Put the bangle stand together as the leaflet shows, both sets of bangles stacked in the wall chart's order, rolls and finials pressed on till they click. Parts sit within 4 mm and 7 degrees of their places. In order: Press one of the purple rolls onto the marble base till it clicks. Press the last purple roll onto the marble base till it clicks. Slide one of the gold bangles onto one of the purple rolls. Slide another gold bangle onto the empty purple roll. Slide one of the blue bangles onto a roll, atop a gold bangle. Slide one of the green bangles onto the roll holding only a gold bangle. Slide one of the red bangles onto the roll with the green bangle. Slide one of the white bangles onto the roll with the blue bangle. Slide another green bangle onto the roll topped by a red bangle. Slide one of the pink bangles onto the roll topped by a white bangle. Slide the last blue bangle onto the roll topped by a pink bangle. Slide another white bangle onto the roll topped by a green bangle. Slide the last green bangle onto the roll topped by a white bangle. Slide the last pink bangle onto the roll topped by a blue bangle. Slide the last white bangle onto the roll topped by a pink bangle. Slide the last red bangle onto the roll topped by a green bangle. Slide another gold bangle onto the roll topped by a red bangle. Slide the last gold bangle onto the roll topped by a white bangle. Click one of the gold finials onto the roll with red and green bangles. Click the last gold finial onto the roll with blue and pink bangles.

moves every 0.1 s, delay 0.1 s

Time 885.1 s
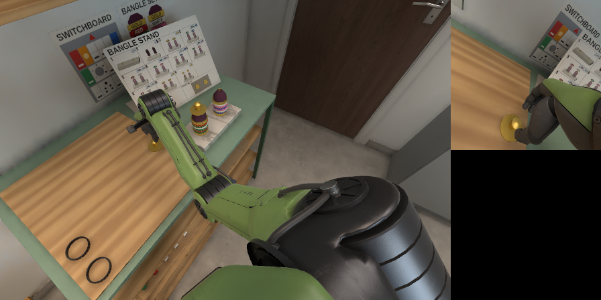C553 R434639368500600500432500573041t515519624i521575625m505575625r488575622e495617299 E463553

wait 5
R500499500
hold
hold
hold
R500506500
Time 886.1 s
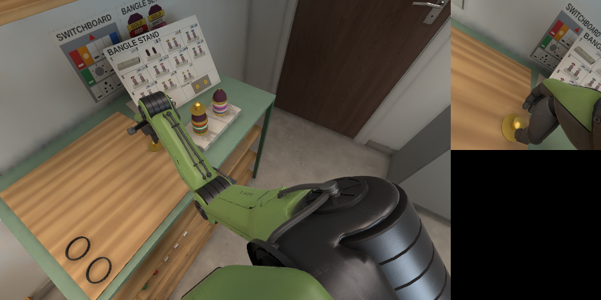C553 R434640368500600500432500574041t515519624i521575625m505575625r488575622e495617299 E463553

R500513500
R500518500
R500519501t500504500i500496500m499496500r500496500
R500517500t500512500i500488500m499488500r500488500
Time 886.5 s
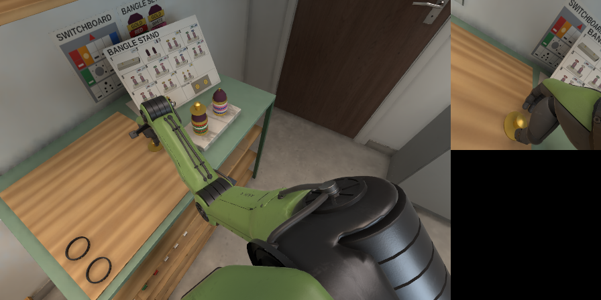C553 R434645368500600500432500574041t515519624i521575625m505575625r488575622e496618298 E463553

R500512500i500488500m500488500r500488500
R500506500t500511500i500488500m500488500r500488500
R500502500t500504500i500494500m500495500r500495500
Rt500500499i500499500m500500499r500495500
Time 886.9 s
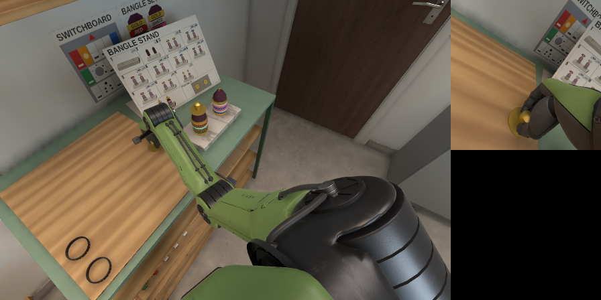C553 R434650368500600500432500574017t515530625i521562626m504562625r488562622e497619297 E463553

Rt500506498i500496498m500500499r500496500
R500501500t501513496i500492497m500498499
R500496500t502517495i500490497m500496499
R500489500t502515495
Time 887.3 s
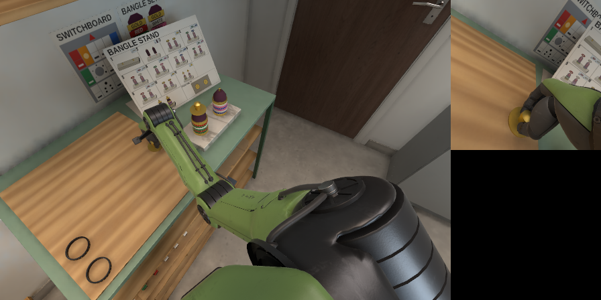C553 R434650368500600500432500574014t515531624i521560625m504560624r488556622e497619297 E463553

R501479502t502515496i499488496m500496499r500499500
R504471505500502500500r500498500
R513466515500506500500t502514496
R521465526501511500500
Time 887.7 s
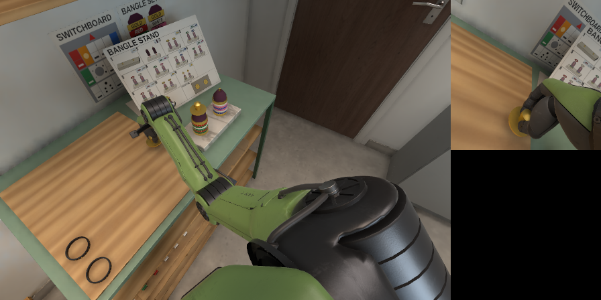C553 R435642369500600500433500574011t515533624i521561626m503558625r488555622e496618299 E463553

R527469533501514501500
R531473536501515501500
R533476536500516501500
R534478536500516501500
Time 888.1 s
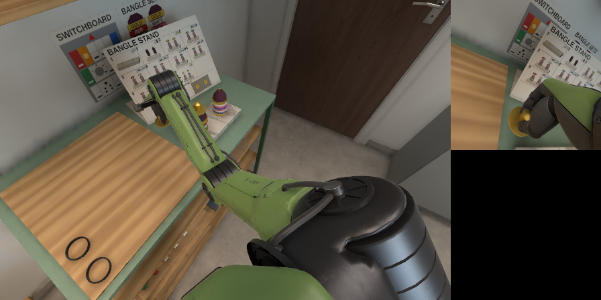C553 R446629382499600501448498586011t515534624i521561626m503558625r488554622e500613310 E463553

R536479535501516501500
R538479533501516501500
R541479530500517501500
R544480526500517501500
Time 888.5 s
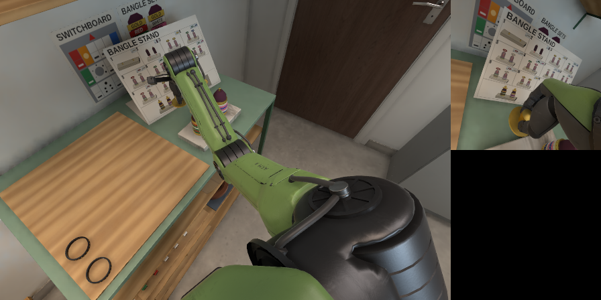C553 R460619397497600502471497596011t515534624i521561626m503558625r488554622e507606320 E463553

R547481521500517500500
R549481516499516499500
R551483512499517499500
R552487509499517499500
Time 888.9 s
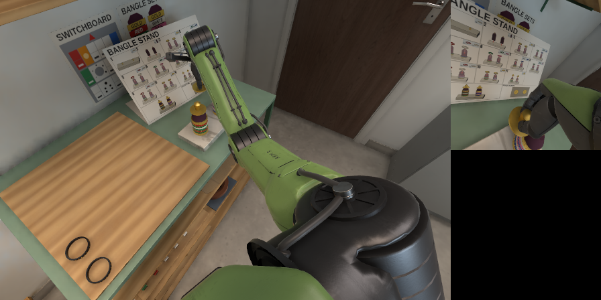C553 R480611407497600502496498600011t515534624i521561626m503558625r488554622e517600328 E463553

R549495507499516498500
R542503505499514498500
R527511503499509499500
R512514501499504499500
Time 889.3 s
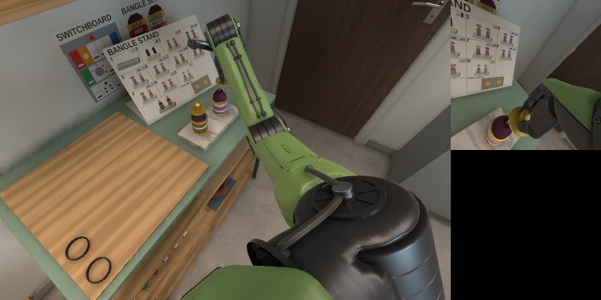C553 R500608410499600501519499598011t515534624i521561626m503558625r488554622e528598331 E463553

R504510500
hold
hold
hold
